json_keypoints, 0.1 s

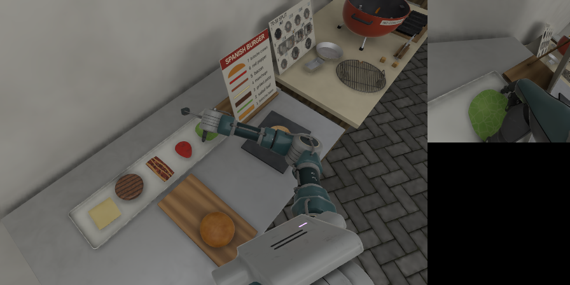R 613 -349 14, 12 8 -99, 50 -87 0, 72, tips 15 -12 123, 15 106 123, 6 44 74, -10 40 66, -22 39 59. Base. Camera 127 94 878, 40 -40 -83, -66 -75 4
{"arm": {"points": [598.7, -358.1, 132.9, 590.5, -309.2, 14.3, 636.3, -388.8, 13.9], "thumb": [14.7, -12.2, 122.8], "index": [15.2, 105.5, 123.5], "middle": [5.7, 43.9, 74.1], "ring": [-9.7, 40.3, 65.8], "little": [-21.6, 39.1, 59.1]}, "base": [0.0, 0.0, 0.000]}

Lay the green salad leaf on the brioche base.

{"arm": {"points": [598.9, -357.8, 129.3, 596.0, -318.8, 10.7, 630.4, -378.5, 10.2], "thumb": [14.7, 4.8, 124.8], "index": [15.2, 87.5, 125.5], "middle": [5.7, 43.9, 74.0], "ring": [-9.8, 40.3, 65.1], "little": [-21.3, 39.2, 58.6]}}
